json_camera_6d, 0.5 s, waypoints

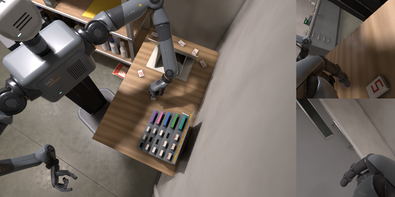R -396 443 938, 93 34 11, -26 86 -43, 23, tips 16 19 123, 26 74 125, 6 44 75, -13 40 67. L 54 -22 1122, 7 67 74, 98 -19 8, 25, tips 17 -18 123, 26 -75 125, 6 -44 74, -13 -40 66. Base. Camera 1145, 0 -31 -95
{"right": {"position": [-0.396, 0.443, 0.938], "rotation": [0.244, -0.371, -0.896, -0.262, 0.864, -0.429], "gripper": 0.023, "thumb": [0.016, 0.019, 0.123], "index": [0.026, 0.074, 0.125], "middle": [0.006, 0.044, 0.075], "ring": [-0.013, 0.040, 0.067]}, "left": {"position": [0.054, -0.022, 1.122], "rotation": [-0.191, -0.716, 0.671, 0.979, -0.189, 0.076], "gripper": 0.025, "thumb": [0.017, -0.018, 0.123], "index": [0.026, -0.075, 0.125], "middle": [0.006, -0.044, 0.074], "ring": [-0.013, -0.040, 0.066]}, "base": [0.000, 0.000, 0.000]}

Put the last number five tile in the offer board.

{"right": {"position": [-0.396, 0.443, 0.938], "rotation": [0.244, -0.371, -0.896, -0.262, 0.864, -0.429], "gripper": 0.024, "thumb": [0.016, 0.019, 0.123], "index": [0.025, 0.074, 0.125], "middle": [0.006, 0.044, 0.074], "ring": [-0.013, 0.040, 0.067]}, "left": {"position": [0.034, -0.037, 1.168], "rotation": [-0.204, -0.660, 0.723, 0.979, -0.118, 0.169], "gripper": 0.025, "thumb": [0.017, -0.018, 0.123], "index": [0.026, -0.075, 0.125], "middle": [0.006, -0.044, 0.074], "ring": [-0.013, -0.040, 0.066]}, "base": [0.000, 0.000, 0.000]}
